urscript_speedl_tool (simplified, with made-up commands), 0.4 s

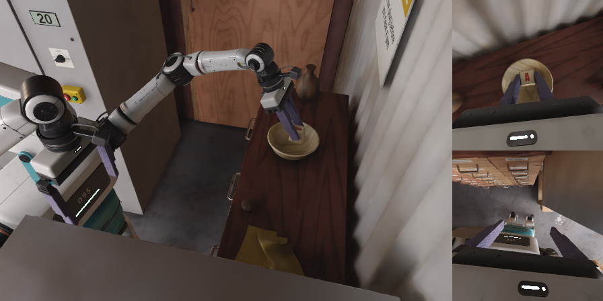R -300 609 446, 1 100 0, -40 1 -91, 128. L 196 743 767, 46 87 -20, -40 0 -92, 39. Camera 836, -2 73 68, 100 2 0

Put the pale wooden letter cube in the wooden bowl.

right: speedl(in_tool([0.000, 0.000, 0.000, 0.00, 0.00, 0.00]), a=5)
right: rq_move(0)
left: speedl(in_tool([-0.038, -0.008, 0.073, 0.00, 0.00, 0.00]), a=5)
left: rq_move(198)
